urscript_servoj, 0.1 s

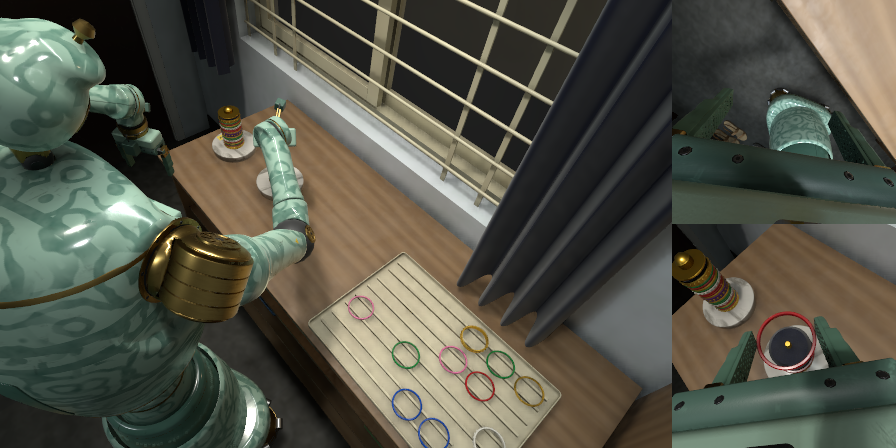R joints 52 2 -43 72 39 -67 -149, 660 18 187, 64 37 -68, 50 -87 0, 67. L joints 80 60 -91 115 103 -94 95, 423 279 165, 1 0 -100, 17 -98 0, 110. Torso joints 319. Base. Camera -132 -501 980, 58 23 -78, 42 -90 5
servoj([0.9053, 0.0398, -0.7520, 1.2530, 0.6887, -1.1758, -2.5989]) # right
rq_move(100) # right
servoj([1.3971, 1.0460, -1.5912, 2.0015, 1.7898, -1.6425, 1.6516]) # left
rq_move(0) # left
set_torso([0.319])
set_base([0.000, 0.000, 0.0000])

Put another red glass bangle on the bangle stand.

servoj([0.9017, 0.0419, -0.7530, 1.2509, 0.6858, -1.1670, -2.6008]) # right
rq_move(106) # right
set_base([0.000, 0.000, 0.0001])
